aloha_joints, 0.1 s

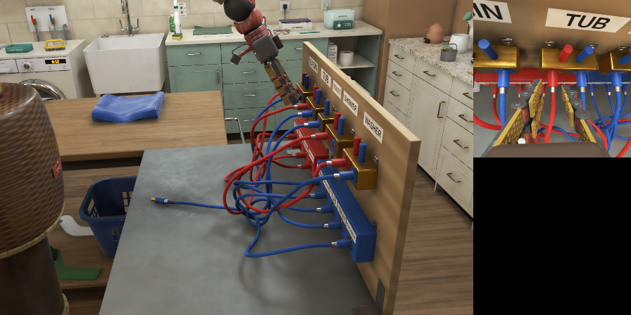R joints -17 38 25 72 -44 26 50, 819 148 285, 47 -18 -87, 0 -98 20, 31. Torso joints 477. Base. Camera 593 -995 664, 5 90 -44, 100 -8 -4
[-0.288, 0.669, 0.440, 1.255, -0.764, 0.451, 0.881, 0.24, 0.477, 0.000, 0.000, 0.000]

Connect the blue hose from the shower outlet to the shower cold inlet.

[-0.268, 0.580, 0.425, 1.390, -0.651, 0.349, 0.667, 0.24, 0.477, 0.000, 0.000, 0.000]
